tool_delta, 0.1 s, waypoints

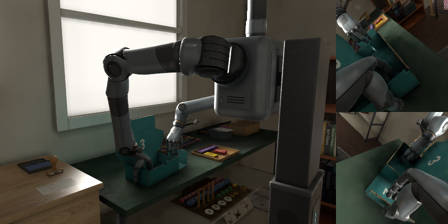R 43 438 1326, 5 99 9, -57 11 -81, 22, tips 17 17 124, 24 54 126, 6 57 125, -13 41 67. L -116 474 1099, -6 99 -8, -62 -10 -78, 60, tips 17 -7 123, 27 -85 124, 6 -82 124, -13 -41 64. Base. Camera 1296, 0 16 99, 100 0 0

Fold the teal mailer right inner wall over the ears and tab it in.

R499497501500500500494t501505499i500496499m500495500r500500500 L500502514497500500483t500494500i500502500m500500500r500500498 B500500500
